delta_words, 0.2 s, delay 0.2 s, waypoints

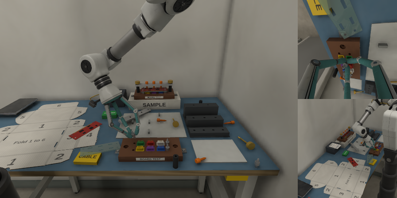R -77 374 520, 44 85 -28, 58 -4 81, 8, tips 0 -10 199, 6 2 198, -13 8 199. Base. Camera 435, -2 41 91, 100 4 0

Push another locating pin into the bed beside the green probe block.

R right 2 down 3 away 1 tipnear 9 ccw 14 tipleft 10 close 8t500505498i499499500m505494498 B500500500
